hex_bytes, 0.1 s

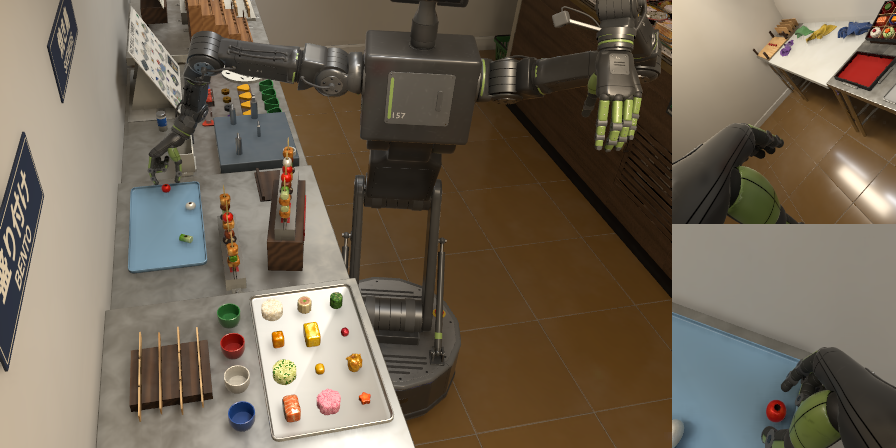R -462 1117 1572, 9 91 -41, -97 0 -23, 28, tips 16 17 125, 15 76 125, 7 43 74, -10 40 66, -21 39 60. L 503 608 1061, 0 100 0, 5 0 100, 96, tips 15 12 123, 21 -106 124, 4 -106 125, -13 -107 122, -28 -104 102. Base. Camera 1161, 2 63 78, 100 -3 0

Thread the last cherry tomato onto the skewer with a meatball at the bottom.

7EC808843800800800C5A80080C8008007F2800800800800800800800800800800800800800800800800000800800800800800800800800800800800800800800800800800800
